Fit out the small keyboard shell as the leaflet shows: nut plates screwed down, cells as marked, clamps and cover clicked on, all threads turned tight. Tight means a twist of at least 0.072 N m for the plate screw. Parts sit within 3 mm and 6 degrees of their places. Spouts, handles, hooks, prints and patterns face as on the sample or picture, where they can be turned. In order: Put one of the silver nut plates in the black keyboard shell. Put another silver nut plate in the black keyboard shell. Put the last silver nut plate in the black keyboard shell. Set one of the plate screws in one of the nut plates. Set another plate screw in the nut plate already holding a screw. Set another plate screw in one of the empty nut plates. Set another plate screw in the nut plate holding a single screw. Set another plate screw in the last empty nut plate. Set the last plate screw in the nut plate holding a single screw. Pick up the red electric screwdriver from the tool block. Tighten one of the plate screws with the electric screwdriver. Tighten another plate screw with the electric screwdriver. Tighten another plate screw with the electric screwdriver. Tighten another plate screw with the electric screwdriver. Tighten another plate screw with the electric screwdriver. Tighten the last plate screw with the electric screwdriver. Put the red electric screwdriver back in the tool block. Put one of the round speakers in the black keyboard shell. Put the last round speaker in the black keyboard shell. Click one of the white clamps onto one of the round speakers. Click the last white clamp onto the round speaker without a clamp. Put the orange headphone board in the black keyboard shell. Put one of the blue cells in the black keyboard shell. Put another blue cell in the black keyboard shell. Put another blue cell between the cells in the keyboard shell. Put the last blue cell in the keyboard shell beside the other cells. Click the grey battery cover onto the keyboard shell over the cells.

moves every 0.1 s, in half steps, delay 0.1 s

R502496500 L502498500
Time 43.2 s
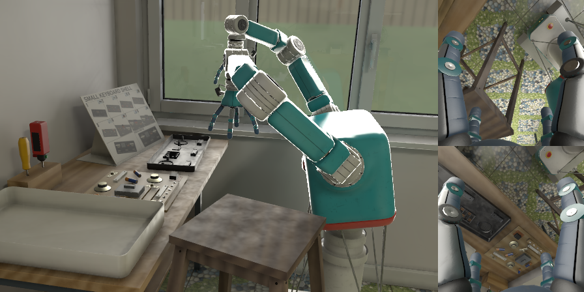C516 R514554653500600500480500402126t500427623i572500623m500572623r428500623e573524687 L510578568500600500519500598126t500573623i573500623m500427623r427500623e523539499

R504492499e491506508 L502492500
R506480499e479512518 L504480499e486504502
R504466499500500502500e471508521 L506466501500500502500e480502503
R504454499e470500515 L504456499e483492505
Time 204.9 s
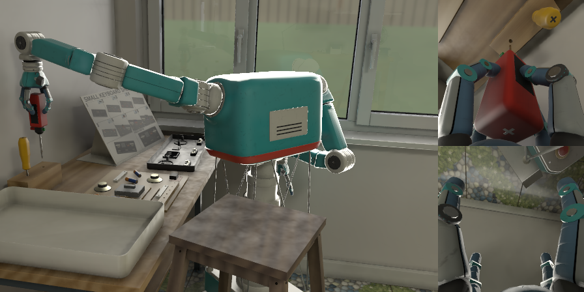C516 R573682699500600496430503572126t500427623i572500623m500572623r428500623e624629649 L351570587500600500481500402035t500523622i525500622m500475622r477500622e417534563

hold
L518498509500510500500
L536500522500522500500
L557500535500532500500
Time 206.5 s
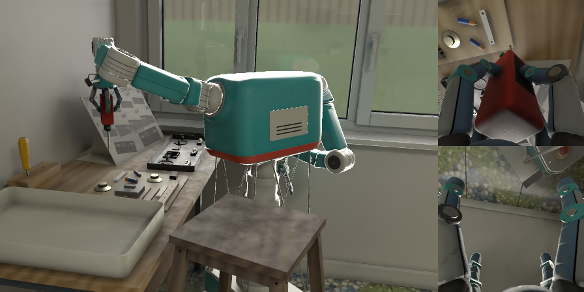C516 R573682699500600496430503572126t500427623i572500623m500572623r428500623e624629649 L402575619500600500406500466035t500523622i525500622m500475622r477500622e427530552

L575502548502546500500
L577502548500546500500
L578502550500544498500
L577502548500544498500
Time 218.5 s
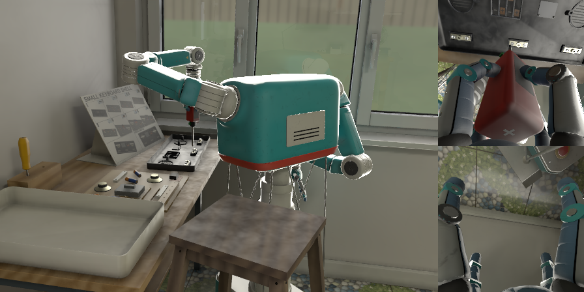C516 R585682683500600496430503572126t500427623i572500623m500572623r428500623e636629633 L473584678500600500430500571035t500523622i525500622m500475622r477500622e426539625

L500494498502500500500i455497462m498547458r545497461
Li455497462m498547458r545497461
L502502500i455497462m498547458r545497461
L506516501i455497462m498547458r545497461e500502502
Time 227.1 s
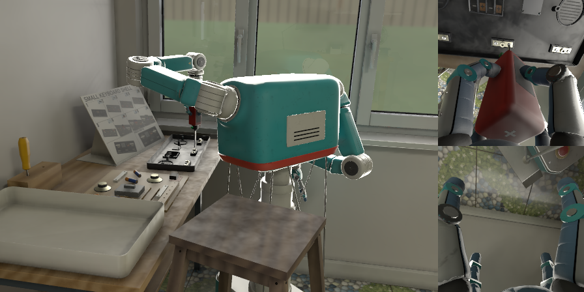C516 R585682683500600496430503572126t500427623i572500623m500572623r428500623e636629633 L475590686500600503430498572035t500523622i525500622m500475622r477500622e428542630

hold
hold
hold
hold
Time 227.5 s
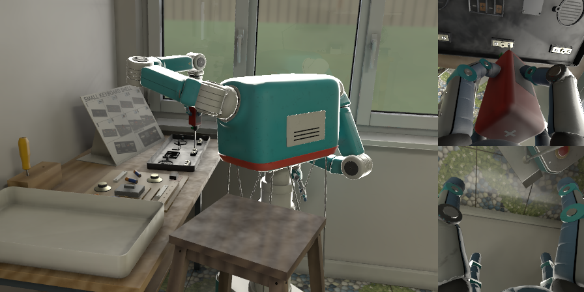C516 R585682683500600496430503572126t500427623i572500623m500572623r428500623e636629633 L475590686500600503430498571035t500523622i525500622m500475622r477500622e428542630

hold
hold
hold
hold
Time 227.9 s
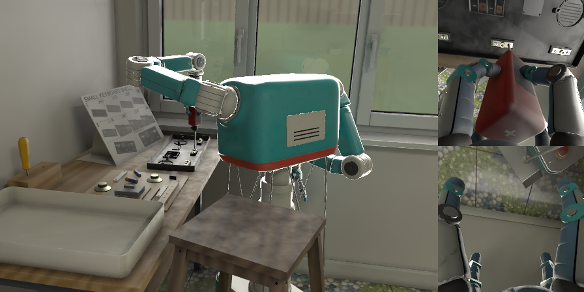C516 R585682683500600496430503572126t500427623i572500623m500572623r428500623e636629633 L475590686500600503429498570035t500523622i525500622m500475622r477500622e428542630

hold
hold
hold
L500508498500498500500
L500506498500494500500
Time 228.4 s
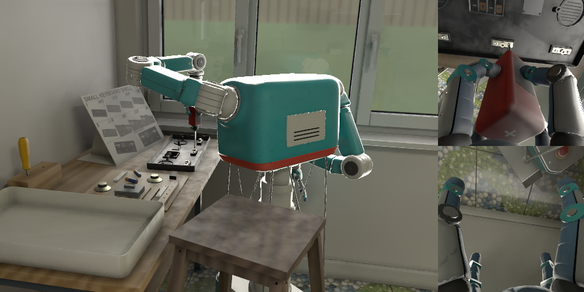C516 R585682683500600496430503572126t500427623i572500623m500572623r428500623e636629633 L475590686500600503429498571035t500523622i525500622m500475622r477500622e428542630

L500502498498492500500
L500500498498492500500
L500496500500494500500
L500490498500496500500
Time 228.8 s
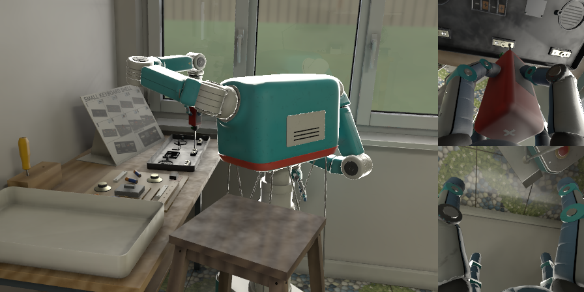C516 R585682683500600496430503572126t500427623i572500623m500572623r428500623e636629633 L475590686500600503425498566035t500523622i525500622m500475622r477500622e428542630

L500480500
L500470502500502500500
L503466516498510500500
L506466535496516501500
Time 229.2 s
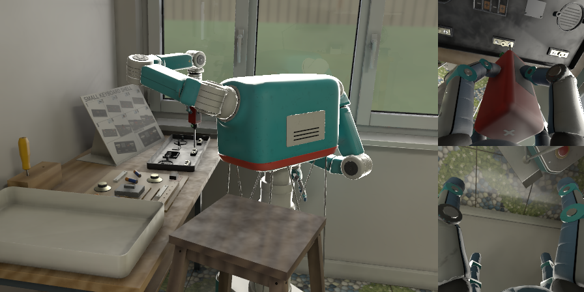C516 R585682683500600496430503572126t500427623i572500623m500572623r428500623e636629633 L475587686500600502425499566035t500523622i525500622m500475622r477500622e428541630

L510478569498512502500
L512492595
L514500603502502500500
L515500597504500499500
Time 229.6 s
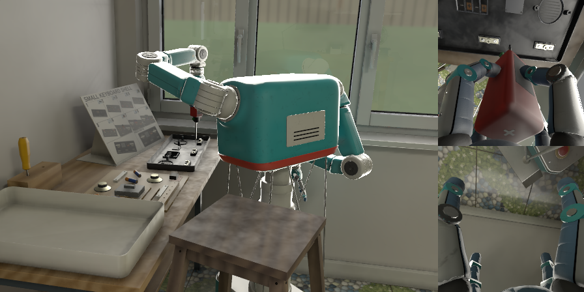C516 R585682683500600496430503572126t500427623i572500623m500572623r428500623e636629633 L476583700500600501430499571035t500523622i525500622m500475622r477500622e437539640

L511498575
L507498552
L502498526
hold
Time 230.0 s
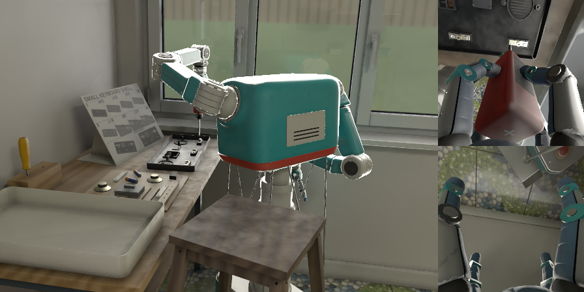C516 R585682683500600496430503572126t500427623i572500623m500572623r428500623e636629633 L479584717501600502430499571035t500523622i525500622m500475622r477500622e449540651

hold
hold
L502508498
L504520497
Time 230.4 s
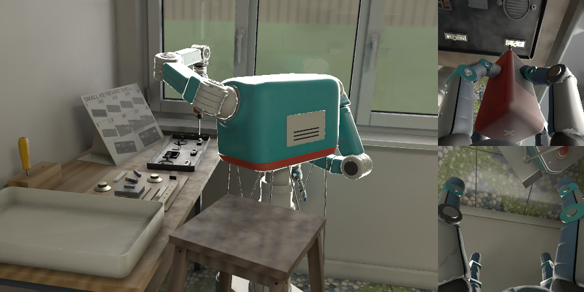C516 R585682683500600496430503572126t500427623i572500623m500572623r428500623e636629633 L479584718500600502430499571035t500523622i525500622m500475622r477500622e450541651

L504522497
L502514498
L502508498
L500508498
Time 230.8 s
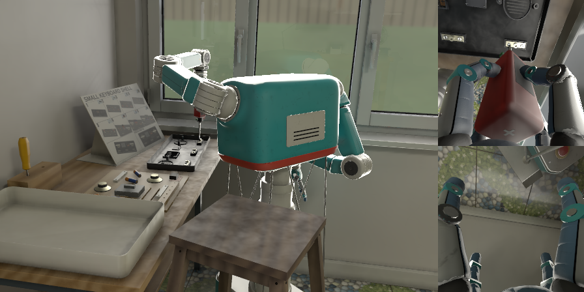C516 R585682683500600496430503572126t500427623i572500623m500572623r428500623e636629633 L479589718500600503430498571035t500523622i525500622m500475622r477500622e449543651

L500512498
L500516498
L500520500
L498522500
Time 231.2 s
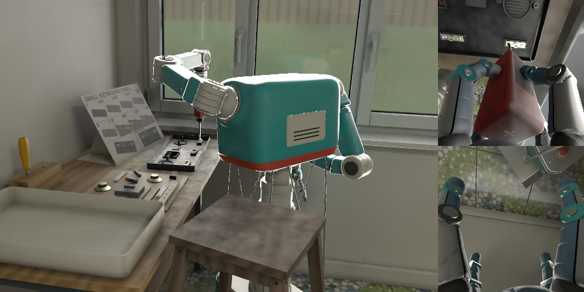C516 R585682683500600496430503572126t500427623i572500623m500572623r428500623e636629633 L479589717500600503430498571035t500523622i525500622m500475622r477500622e449543651

L498524500
hold
hold
hold
